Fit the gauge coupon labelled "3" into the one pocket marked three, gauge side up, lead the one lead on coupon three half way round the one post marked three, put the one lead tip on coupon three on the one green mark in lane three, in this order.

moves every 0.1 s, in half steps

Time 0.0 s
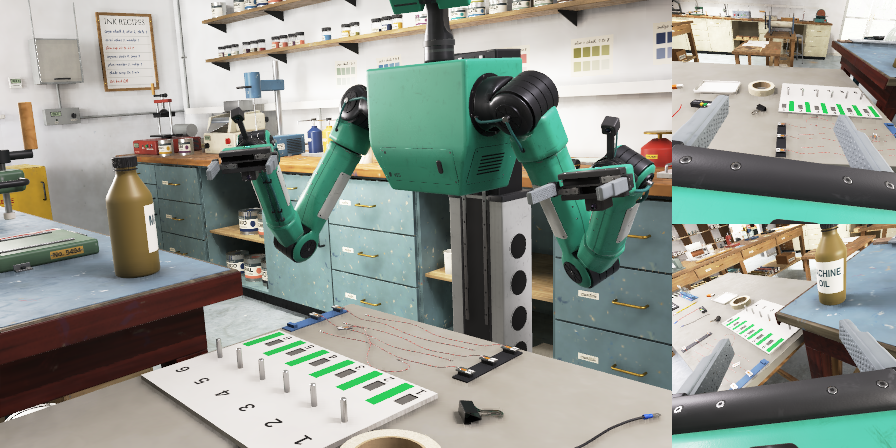C511 R447534584495516401400504506110e465595697 L586545509427507432433513573110e637601616

R502498501 L502498501
L491506498501500498500
L476516492504502495491
L453532483507504490500
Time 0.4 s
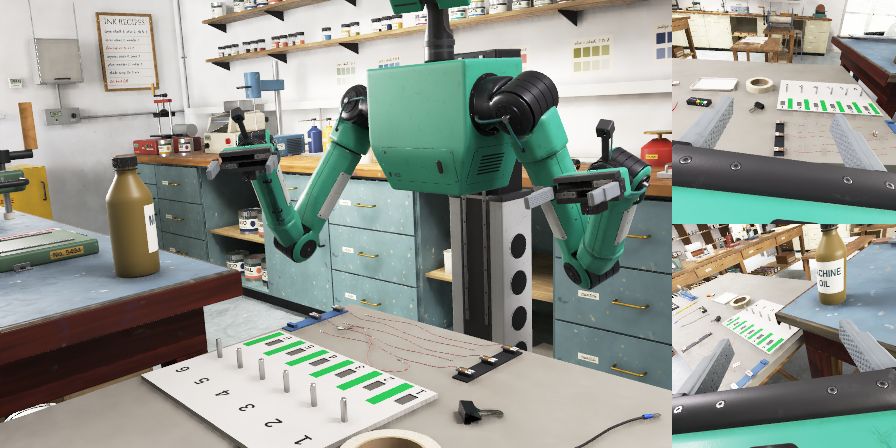C511 R447534584495516401400504506110e465595697 L582547507426510433434513574101e636601615

R500498503 L430548473509506484493
L410556470512508481500
L402556474514508481494
L396550482516508479500
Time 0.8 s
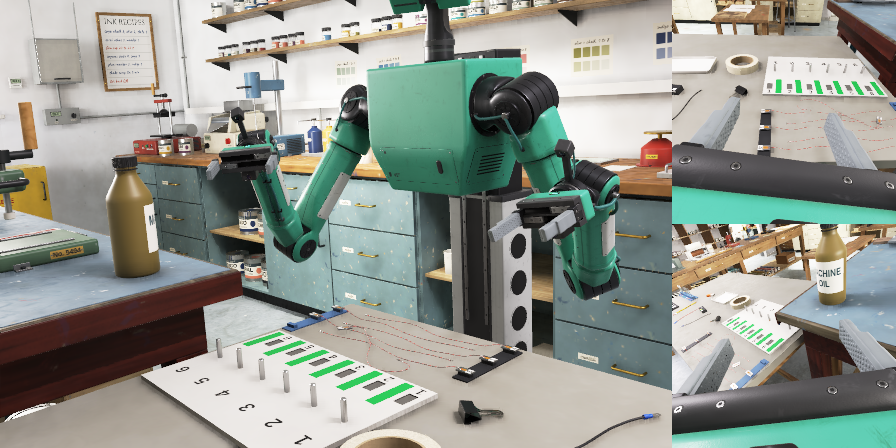C511 R447534583495516401400504506110e465595697 L563559501425525439440514579088e632604603

L391546489514508478493
L388540496514510478500
L389536505514510478492e403518440
L389534515514508478500e358522464
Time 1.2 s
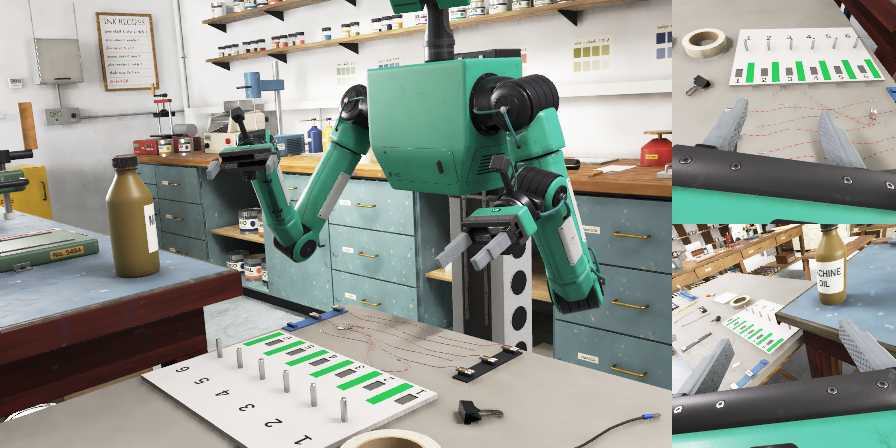C511 R447534583495516401400504506110e465595697 L539568500427543447448515584073e618607588

L385530524517510478490e338516479
L386528535518512476500e358504479
L392528544518512473487
L401532556521512468500
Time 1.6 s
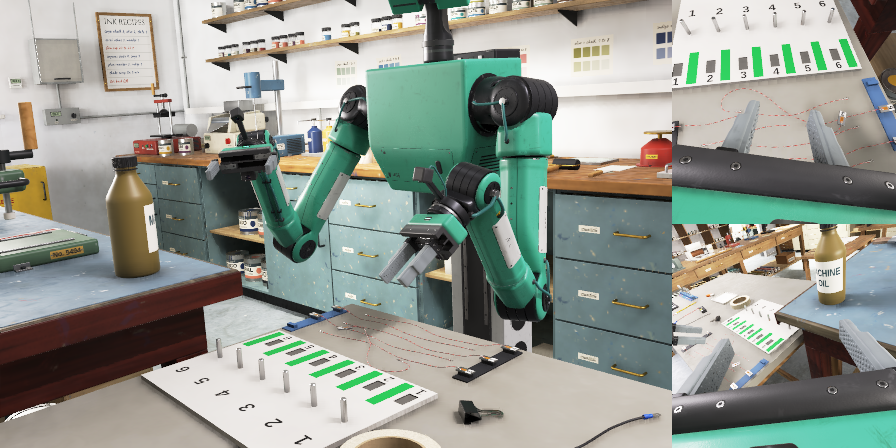C511 R447534584495516401400504506110e465596697 L514575508433563460458512590050e589608584

L411534566525514464484
L423542573528518459500e430478460
L438550576531520456496e436478465
L456548562526516462500e448482479
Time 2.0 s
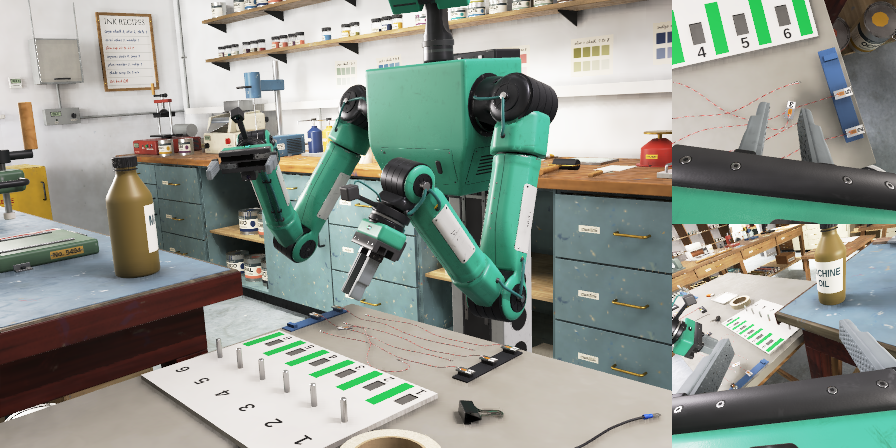C511 R447534584495516401400504506110e465595697 L498586523453586483472504596030e574604576

L469540539518510476500e468490493
L482524517508506489500
L495510506
hold
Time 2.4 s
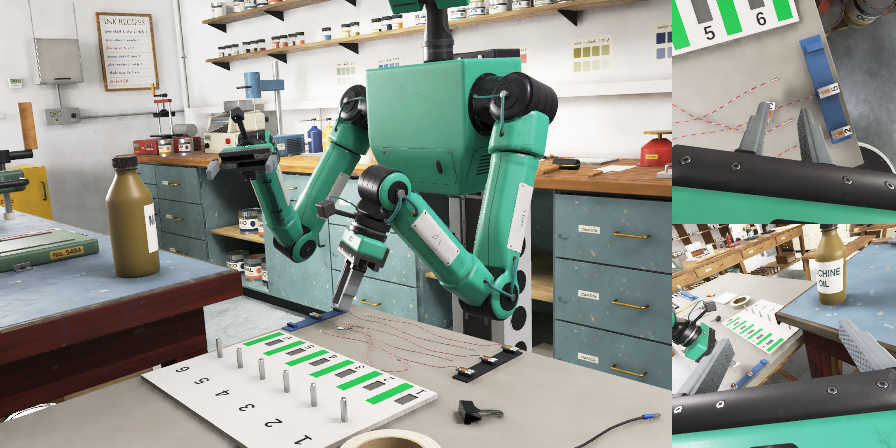C511 R447534584495516401400504506110e465595697 L495590526459591489475500597030e570603575

hold
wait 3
L503498500
hold
hold
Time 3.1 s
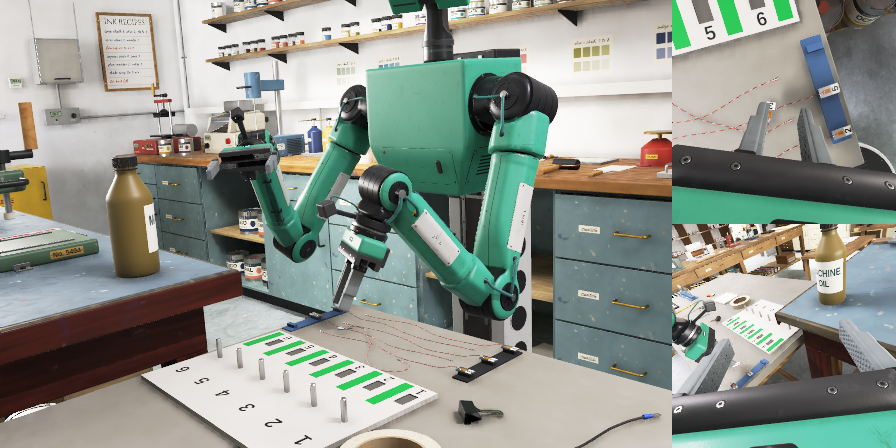C511 R447534584495516401400504506110e465595697 L495590526459591489475500597030e570603575

L503500500500500500494
L502510491500498500500
L500524483500498500497
L500528483500498500500
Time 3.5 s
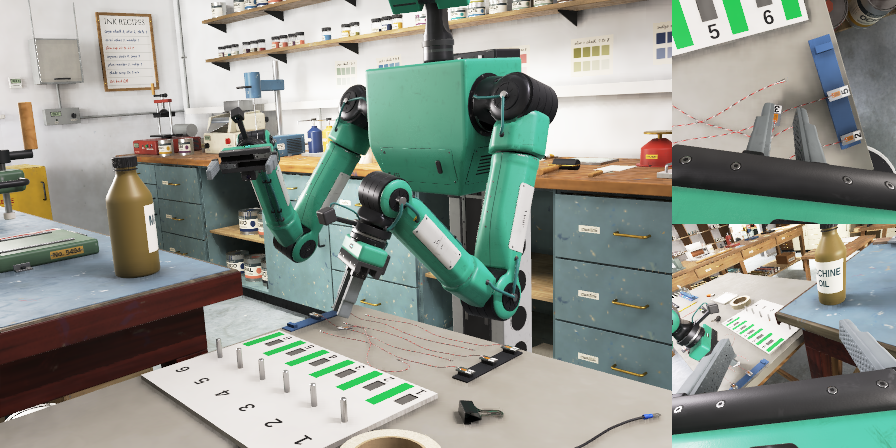C511 R447534584495516401400504506110e465595697 L495594523459591489474500597021e571603576

L501526488
L502522494
L503516500
L502508501
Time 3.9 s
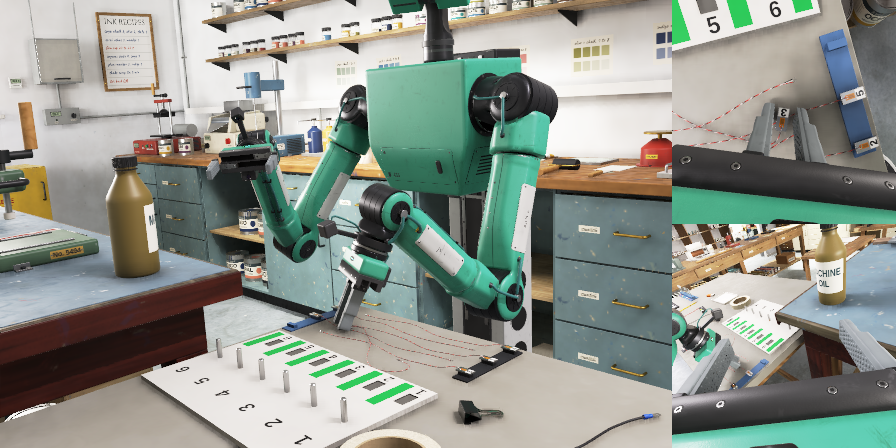C511 R447534584495516401400504506110e465595697 L495598522460591489474500597021e573604577

hold
hold
L500498500500500500494
L501496498500500500479
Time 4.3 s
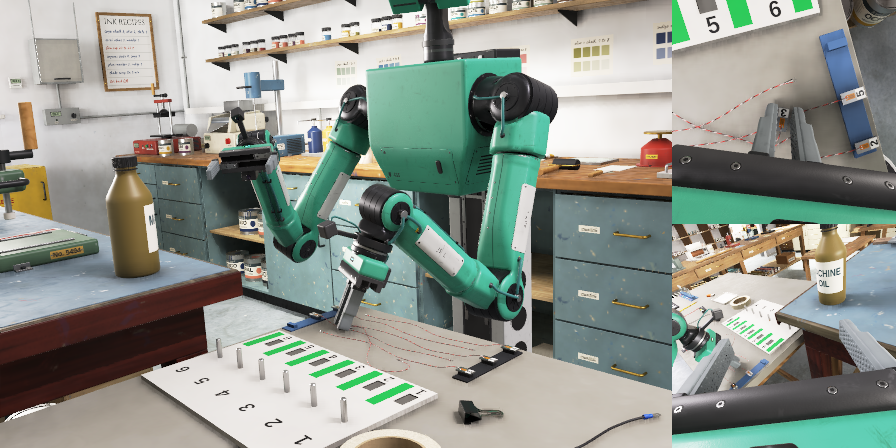C511 R447534584495516401400504506110e465595697 L495598522460591489474500597011e573604577

hold
hold
L502498501
L502496501
L502482501
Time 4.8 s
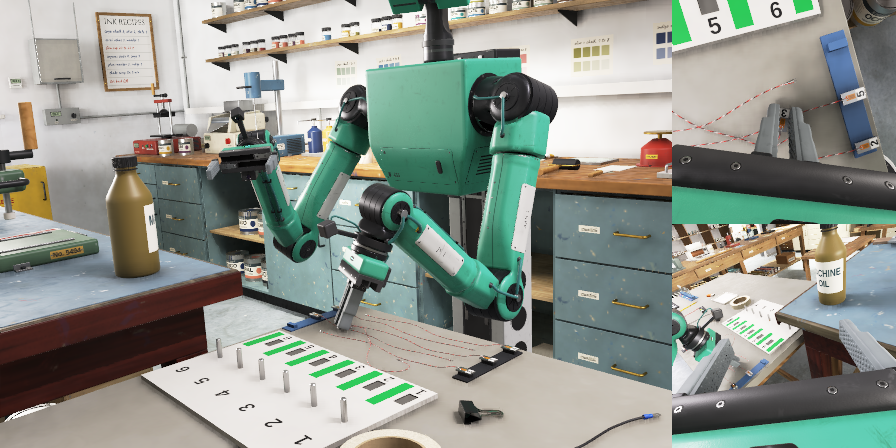C511 R447534584495516401400504506110e465595697 L495598522460591489474500597011e573604577

L499462502500502500500
L498446503500516500500e479482462
L495438504498532499500e487474433
L493430502498544496500e520456380
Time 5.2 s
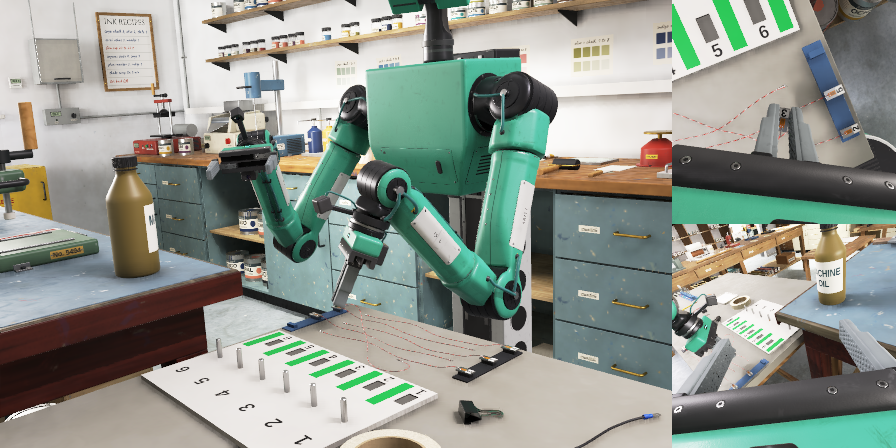C511 R447534584495516401400504506110e465595697 L493586523459591494489501599011e570601569

L492428504499552494500e540434345
L495424504499558494500e539416344
L494420505501562496500e523404362
L492418507501564496500e508398382
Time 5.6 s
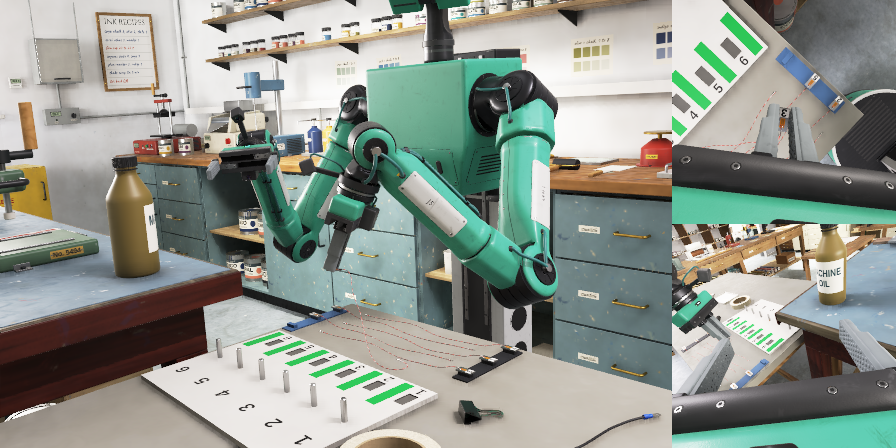C511 R447534584495516401400504506110e465595697 L491570523464593510532503595011e577584538

L492418507501564496500e497394400
L491424506499562494500e489396417
L492428504499562494500e485394429
L492432504501564496500e484396441
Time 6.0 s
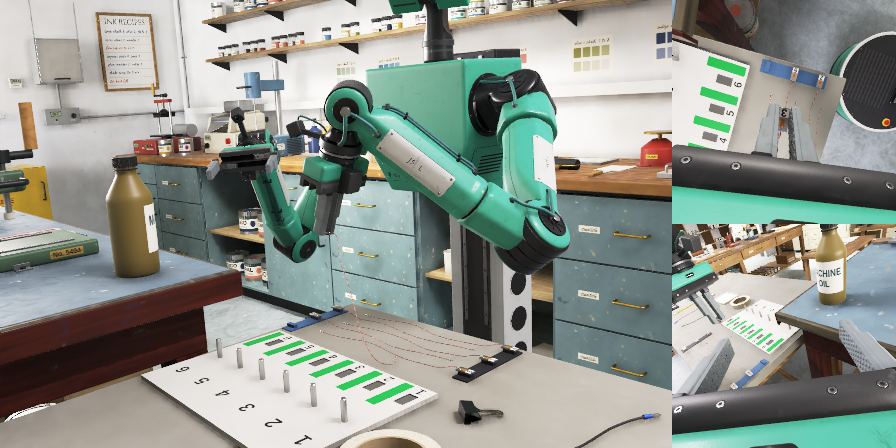C511 R447534584495516401400504506110e465595697 L489554524476594523571501570011e576562519

L489434504500564497500e480398450
L488440503498562499500e477402460
L488444503498562499500e476404469
L488452503498562499500e475408476
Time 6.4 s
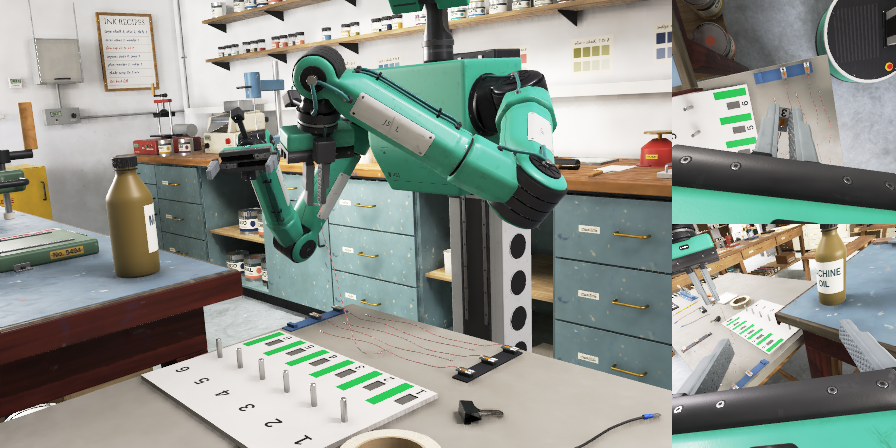C511 R447534584495516401400504506110e465595697 L486542524491595529595500530011e571541510

L485460504497562500500e472414484
L484466501497562500500e473416490
L484468501497562500500e471420496
L487472500497556500500e473430500
